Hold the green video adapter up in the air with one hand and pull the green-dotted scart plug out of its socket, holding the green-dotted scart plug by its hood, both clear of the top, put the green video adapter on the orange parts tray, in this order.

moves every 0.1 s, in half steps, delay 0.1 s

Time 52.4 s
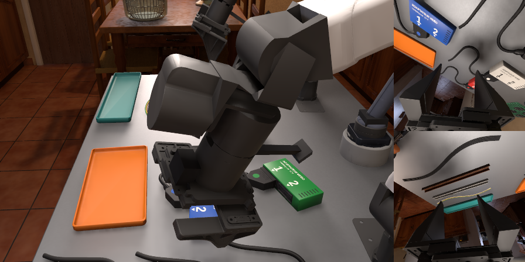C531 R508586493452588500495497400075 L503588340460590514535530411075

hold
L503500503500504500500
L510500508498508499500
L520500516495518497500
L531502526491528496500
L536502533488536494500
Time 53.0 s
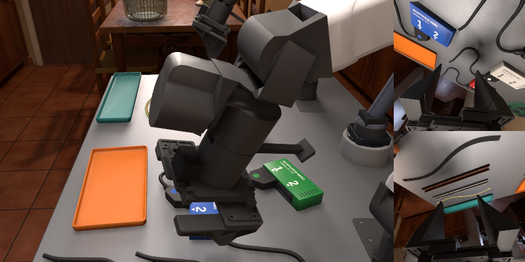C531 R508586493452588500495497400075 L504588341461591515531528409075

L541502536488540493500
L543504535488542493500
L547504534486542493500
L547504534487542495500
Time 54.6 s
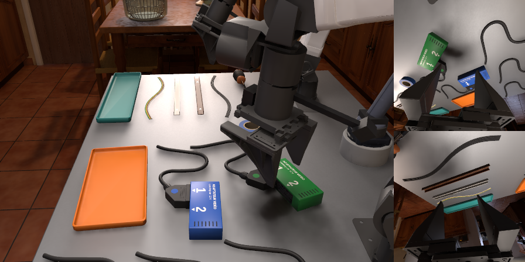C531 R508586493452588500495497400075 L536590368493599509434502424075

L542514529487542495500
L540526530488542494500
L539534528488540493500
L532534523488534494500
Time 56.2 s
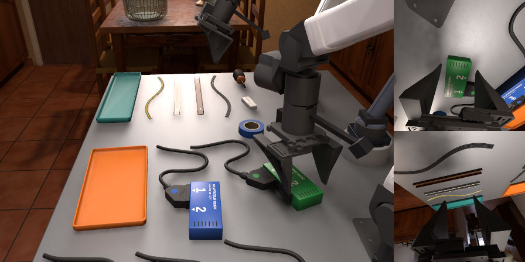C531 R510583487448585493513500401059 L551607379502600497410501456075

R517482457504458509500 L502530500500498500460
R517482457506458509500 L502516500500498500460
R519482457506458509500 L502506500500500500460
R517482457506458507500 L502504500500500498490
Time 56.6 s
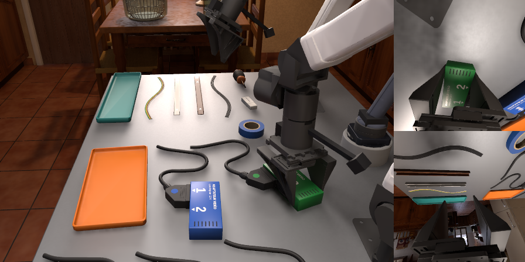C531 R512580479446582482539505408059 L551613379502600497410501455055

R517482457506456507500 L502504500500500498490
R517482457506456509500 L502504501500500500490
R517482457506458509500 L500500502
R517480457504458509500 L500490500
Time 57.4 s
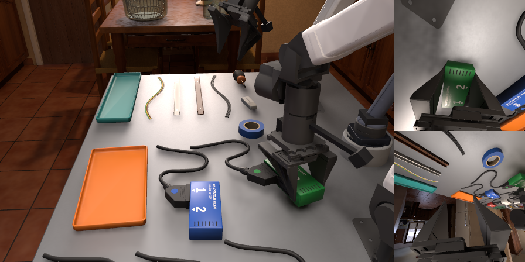C531 R518573464453579460579518442059 L551609379501600496410499457055

R517480457506458509500 L482420502489528525500
R519482457506458509500 L478436503488530529500
R521484456506458509500 L476450503488530529500
R521484456506458509500 L474462504488530529500
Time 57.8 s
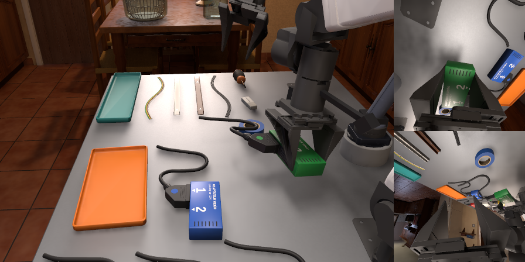C531 R520569456460577451591526466059 L548595379485599491405484472055

R521482456506456509500 L472468504486530530500
R521482456506456509500 L472470504486530530500
R521482458506458509500 L472470504487530532500
R521482458506458509500 L475470506489530531500
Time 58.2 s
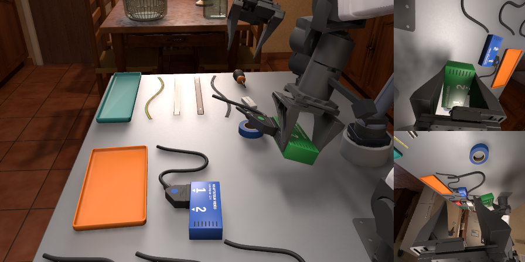C531 R524566447469577444594532493059 L544589380466593488407465492055

R520482461506458509500 L475470506489530531500
R519482459506456509500 L473470506486530530500
R519482459506456509500 L472468504487530532500
R519484459506458509500 L473468506489530531500
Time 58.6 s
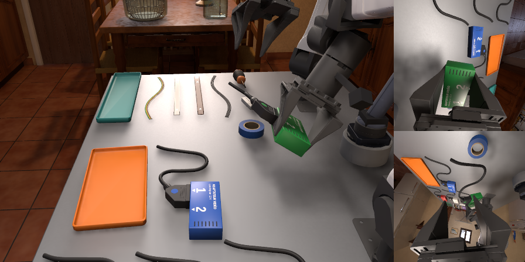C531 R527563440480578440590538520059 L540584381448584489415449513055

R519484457506458509500 L473466506489530531500
R518486453506458509500 L473466508489530531500
R519488450506458509500 L473466508489530533500
R518490445506456509500 L473468508489530533500
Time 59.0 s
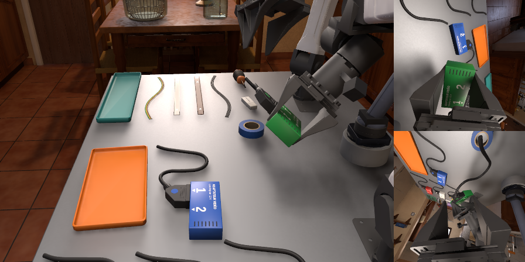C531 R530560431491579440579542544059 L536578382432573494430437533055

R518490443506458509500 L476472510490528529500
R519490438506458509500 L481476508493522524500
R519492440506458507500 L487480505496514517500
R518494443506458507500 L491484504
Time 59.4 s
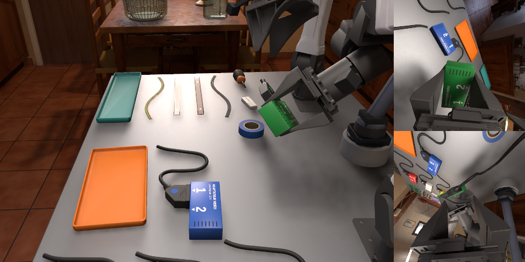C531 R533557421503581442561545565059 L532574383421561503448430549055

R516494447506460507500 L495488503502502508500
R513496458504470507500 L497492503
R511498469503478505500
hold
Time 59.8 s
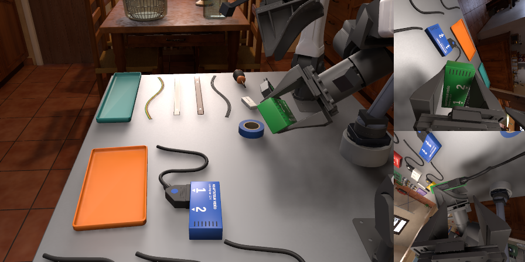C531 R536556411512584446542545579059 L531573383419559504452429552055

hold
hold
R501506496500498500500
R502516489500496498500
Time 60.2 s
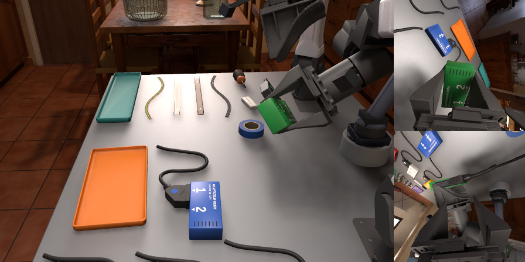C531 R537556409513584448537545581059 L531573383419559504452429552055

R502532481500494498500
R504544472498494499500
R503548470498494499500
R502546473498494499500
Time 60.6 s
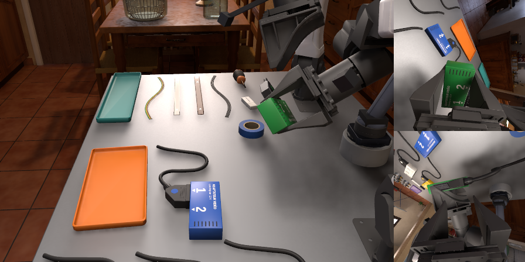C531 R537561406515584448536545582059 L531573383419559504452429552055

R498542476
R497534480
R496526484
R498518490
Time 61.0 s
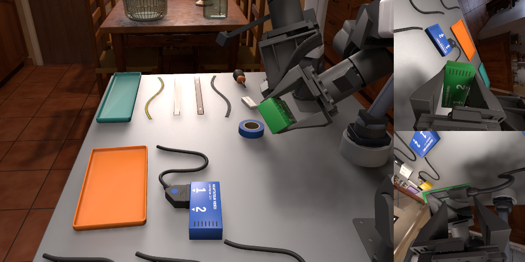C531 R537569402517583447534545582059 L531573383419559504452429552055

hold
R501504496
hold
hold
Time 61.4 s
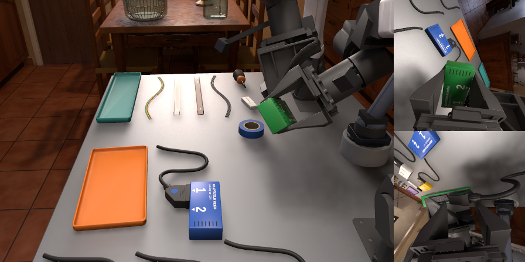C531 R536571401517583447534545582059 L531573383419559504452429552055

R498506500
R497508503500500500460
R499508502498498500460
R500502500498498500460
R499500496498498500490
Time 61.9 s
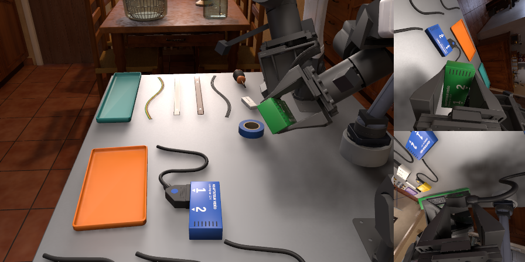C531 R536572401517583448535544583047 L531573383419558504452430552055

R498498499499500502490 L497494503503500503500
R488494503501500506490 L501502496494504499500
R477490507504500509500 L506510488484506493500
R469486509509500512500 L510516479475510489500
R464484512512500516500 L512522473465514483500
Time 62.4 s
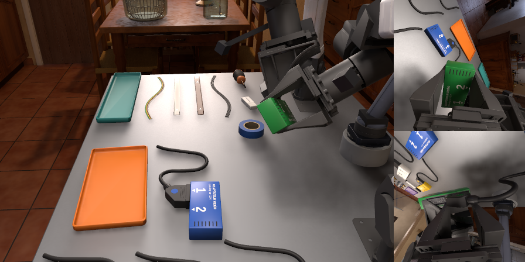C531 R536572402517584448534544583047 L531573383419558504452430553055

R460486513512500518500 L513526466456516479500
R456486514509502521500 L516530463454516478500
R457488516499510523500 L523536458457510475500
R458488516489518523500 L528540451463502474500
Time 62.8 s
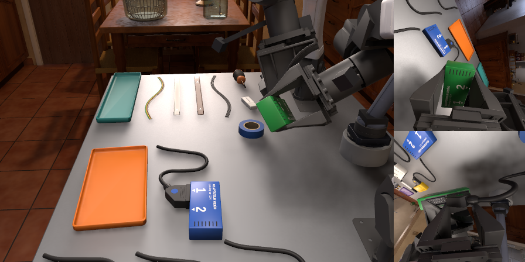C531 R535571402519586453532540586047 L531573383419558506454429553055

R457488516483522522500 L531542448471494474500
R457486516485524522500 L531542448473492473500
R454488515501514522500 L524536451461504472500
R452486515516506523500 L518530453451514472500
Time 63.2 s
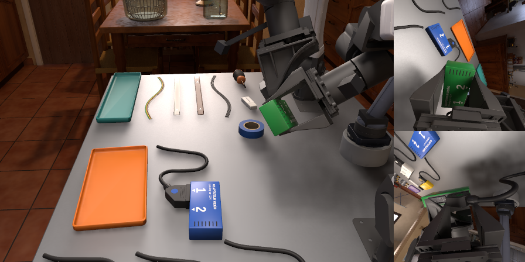C531 R535571403516581444537548580046 L533575382419558505451428549055

R450484514524500523500 L514526454442522472500
R450486514524498523500 L514526454436526472500
R467494510512500516500 L511514469463514482500
R483498508500506508500 L510510479485500489500
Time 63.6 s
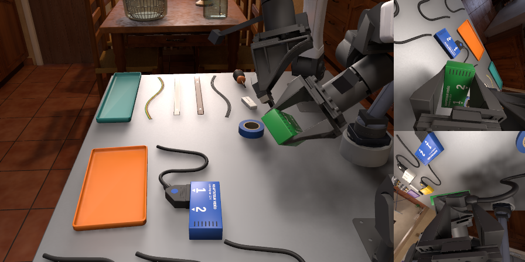C531 R530569404510587452532543585046 L533577379425566499450444566055

R489498507495506505500 L507506486495496495500
L503502493500496498500
R494498501
hold
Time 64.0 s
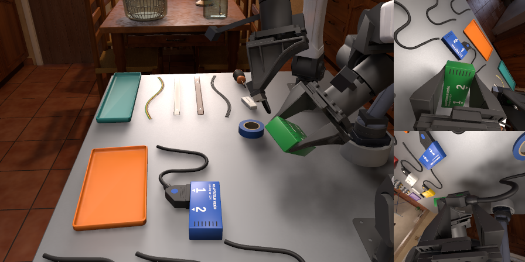C531 R528569405507587451532544584046 L535579376428569495447450569055

R494498501499502502500 L499498496
R486500503498506500500 L490500490501496498500
R475504508499510494500 L477502479503492495500
R460510515499516488500 L456504459506488490500
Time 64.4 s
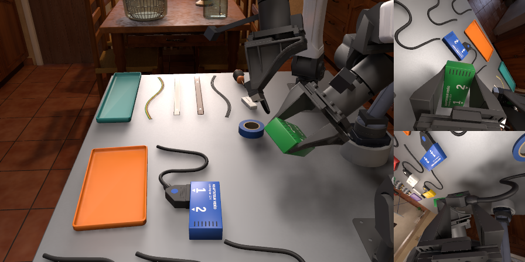C531 R527569405506587451534544583046 L534579375429570494445450567055

R447516520497522480500 L437504441509484486500
R438522527497526476500 L422504430512480481500
R438526525498528474500 L418506429512478481500
R456530514498528472500 L415508435512476481500
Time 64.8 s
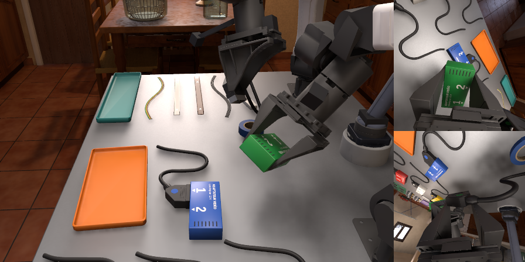C531 R517573409509585449551540576046 L522580364438578491433453558055

R480536501498528472500 L411508451514476480500
R509542484498528472500 L407512478514474480500
R528550469498528472500 L405518506514474480500
R539552462498528472500 L404524528513472478500
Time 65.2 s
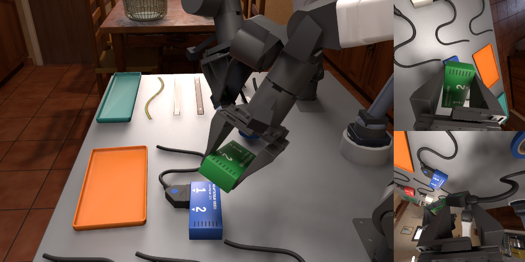C531 R514580409514583446570530565046 L505583356451586488419459542055

R542552460496528472500 L403528543515472478500
R542554460496528472500 L401532550515470476500
R541554464498528472500 L405534551515472476500
R534554470498528472500 L405536551515472476500
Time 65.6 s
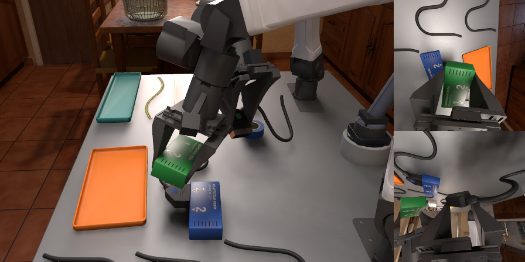C531 R521590402518579441585518550046 L487588364466593489408469523055

R525552474496526474500 L404536547515472476500
R516542482497520478500 L406540538513472476500
R507530488498512484500 L416544526513474476500
R504516493498506492500 L435540513510480479500
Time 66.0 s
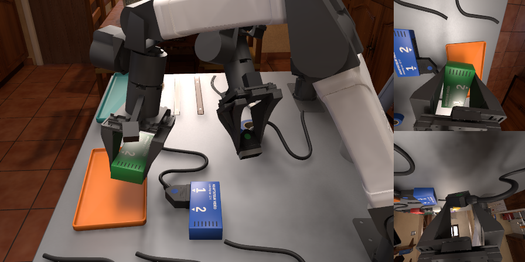C531 R525598398520575437593506536046 L468595373481598494402481504055

L458530504507486484500
L481518498
L493508497501494496500
R501500498
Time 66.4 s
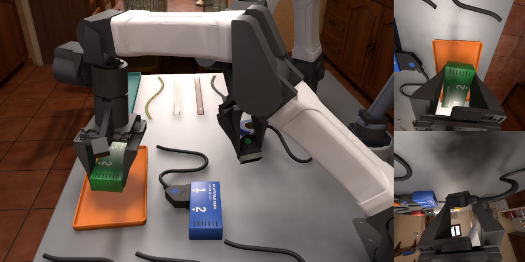C531 R525600397520575437594504535046 L460600374490599497401489496055

hold
R501500498500502498508 L502502501500500498508
R501508498 L502512501500498498500
R501520496 L502522500500496498500
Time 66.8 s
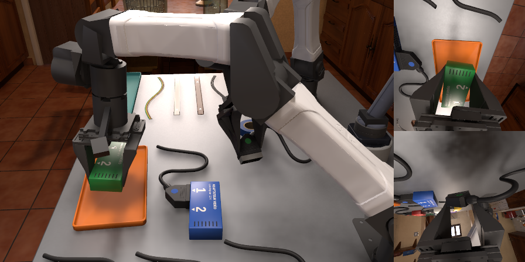C531 R525600397520575437594504535046 L460600374490599497401490495055

R501538496 L501540498500494498500
R501550498 L500552498500492498500
R500550502 L498554499
R497544507 L498548499500494500500
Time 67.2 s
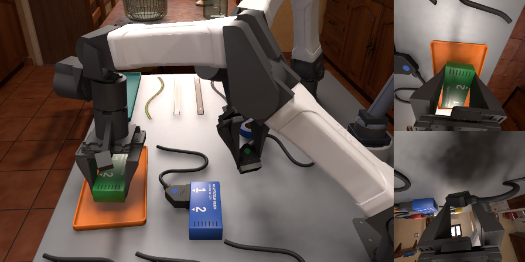C531 R525607397520575437594504534046 L460608373492600496401492492055

R497532507 L500534498
R496532511 L500522498
R496530517
hold
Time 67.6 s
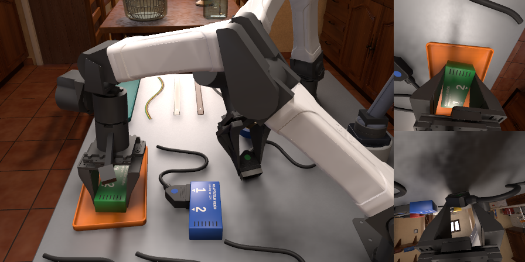C531 R526609396523570433593504536046 L460612373492600496401491490055

L498510499
hold
R495528522513504503516 L498510499500498500512
hold
hold
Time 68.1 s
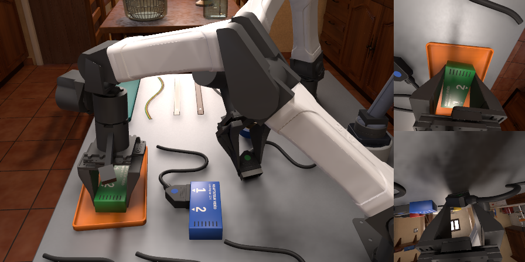C531 R526610396523570432593504535053 L460613373492600496401492490066

hold
L498502500
R496500511 L500492500
R494488520504498501513 L503478497500500500508
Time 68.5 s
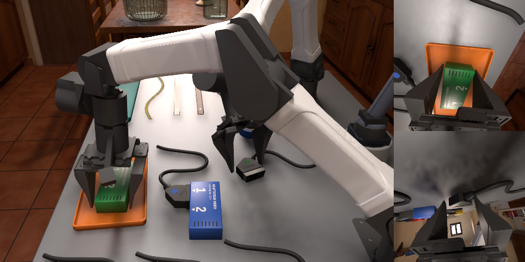C531 R525612398521573435594503534062 L460613373492600496401492490067

R489464533 L513454495
R481442543 L525430492
R481428550500500502500 L542416486
R485424549 L556418483
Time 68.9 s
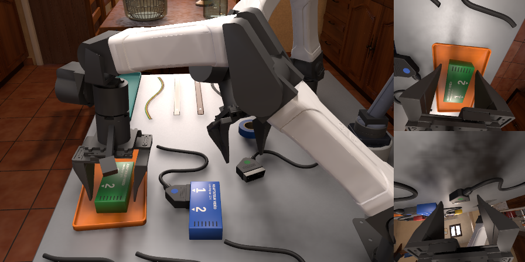C531 R523607403521574437594503534075 L463606372492600496401492490075

R489436542 L554438485500498500500
R492452528 L542458488
R495472515 L525478492
hold
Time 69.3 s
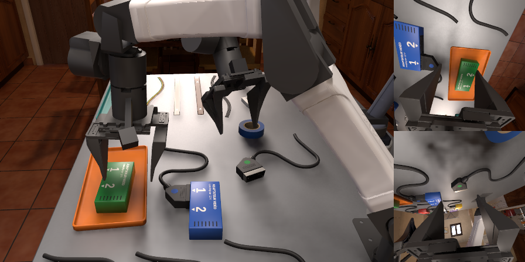C531 R520595411520575437594503534075 L471594370492600496401492490075

hold
hold
hold
hold
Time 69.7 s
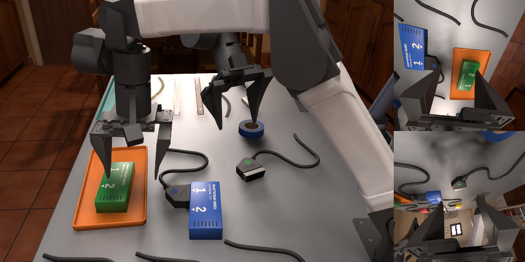C531 R520594412520575437594503534075 L473593369492600496401492490075

hold
hold
hold
hold
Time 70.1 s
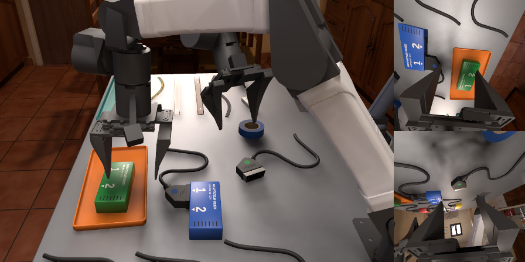C531 R520594412520575437594503534075 L473593369492600496401492490075

hold
hold
hold
hold
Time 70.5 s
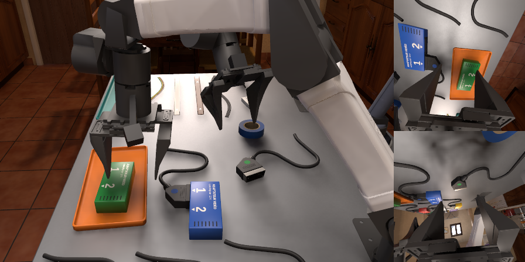C531 R520594412520575437594503534075 L473593369492600496401492490075

done
